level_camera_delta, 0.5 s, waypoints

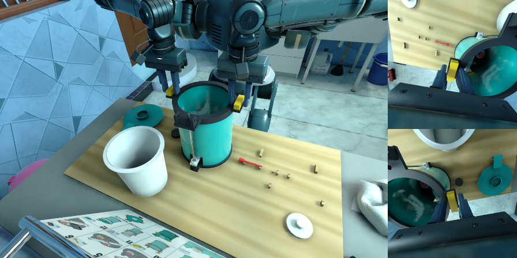R -99 335 528, 0 100 0, -91 0 42, 29. L 94 335 445, 0 100 0, -91 0 42, 29. Base. Camera 583, -6 70 72, 100 9 0

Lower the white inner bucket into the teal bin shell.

R499481498500501500502 L501480498500500500502 B500500500
